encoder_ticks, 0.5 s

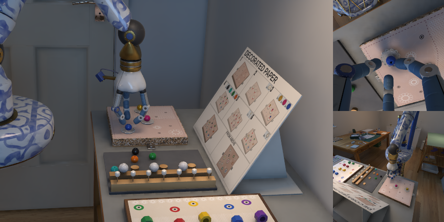R joints -49 36 -39 119 37 38 -51, 443 112 852, 0 0 -100, 82 58 0, 27, tips 0 -22 146, 19 11 147, -18 11 147. Torso joints 522. Base. Camera 254 -1365 1474, 18 91 -37, 98 -18 5
1496,2453,1603,3398,2465,2483,1473,27,0,-22,146,19,11,147,-18,11,147,522,0,0,2048

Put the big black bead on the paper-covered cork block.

1626,2446,1596,3424,2474,2470,1320,28,0,-22,146,19,11,147,-19,11,147,522,0,0,2048
